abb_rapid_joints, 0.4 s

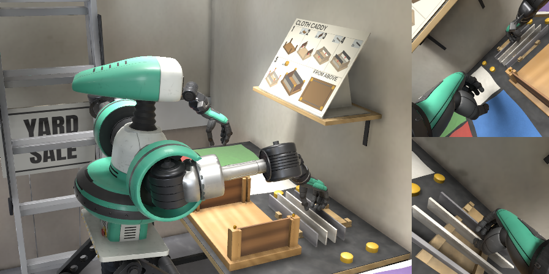R joints 104 9 -119 70 -115 47 -107, 646 23 868, 5 0 -100, 99 11 5, 15, tips 15 31 124, 22 62 126, 3 62 125, -13 62 121, -28 64 109. L joints 92 97 -73 129 83 -65 25, 428 327 1028, 0 0 -100, -98 18 0, 30, tips 15 -25 125, 21 -70 126, 4 -70 125, -13 -69 121, -28 -72 109. Torso joints 241. Base. Camera -305 -1227 1660, 38 86 -34, 92 -40 2
T_ROB_R: MoveAbsJ [104.2,8.7,-119.1,69.7,-115.0,46.7,-106.6], vmax, fine, tool0;
T_ROB_R: g_MoveTo 15.2;
T_ROB_R: Set_thumb [14.9,31.4,124.0];
T_ROB_R: Set_index [21.5,61.6,125.5];
T_ROB_R: Set_middle [3.5,61.8,124.9];
T_ROB_R: Set_ring [-12.7,62.3,121.2];
T_ROB_R: Set_little [-27.7,64.0,109.1];
T_ROB_L: MoveAbsJ [92.1,96.5,-72.7,129.4,82.9,-65.2,25.3], vmax, fine, tool0;
T_ROB_L: g_MoveTo 30.0;
T_ROB_L: Set_thumb [15.5,-24.6,124.7];
T_ROB_L: Set_index [20.8,-69.6,126.1];
T_ROB_L: Set_middle [3.7,-69.5,125.5];
T_ROB_L: Set_ring [-12.5,-69.5,121.5];
T_ROB_L: Set_little [-27.9,-71.9,109.2];
Set_torso [241.4];
Set_base [0.0,0.0,0.0];

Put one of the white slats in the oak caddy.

T_ROB_R: MoveAbsJ [101.8,9.1,-117.2,69.4,-117.7,47.4,-106.4], vmax, fine, tool0;
T_ROB_R: g_MoveTo 15.3;
T_ROB_R: Set_thumb [14.9,31.0,124.1];
T_ROB_R: Set_index [21.6,62.1,125.5];
T_ROB_R: Set_ring [-12.6,61.8,121.2];
T_ROB_L: MoveAbsJ [92.2,96.5,-72.6,129.4,83.0,-65.2,25.3], vmax, fine, tool0;
T_ROB_L: g_MoveTo 30.4;
T_ROB_L: Set_thumb [15.5,-24.8,124.7];
T_ROB_L: Set_index [20.7,-69.7,126.1];
T_ROB_L: Set_middle [3.7,-69.7,125.5];
T_ROB_L: Set_ring [-12.5,-69.4,121.4];
T_ROB_L: Set_little [-27.9,-71.1,109.4];
Set_base [0.0,0.1,0.0];
